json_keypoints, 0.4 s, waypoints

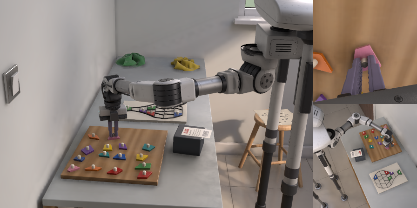R 784 -123 36, 0 0 -100, -96 -26 0, 11. Base. Camera 579 1520 851, 2 -92 -38, -100 -2 2
{"arm": {"points": [784.4, -123.0, 156.5, 799.2, -118.9, 36.5, 769.2, -127.1, 36.5]}, "base": [0.0, 0.0, 0.000]}

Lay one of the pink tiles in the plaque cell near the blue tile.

{"arm": {"points": [781.0, -128.5, 183.7, 793.6, -125.5, 63.7, 768.1, -131.5, 63.7]}, "base": [-0.2, 0.1, 0.000]}
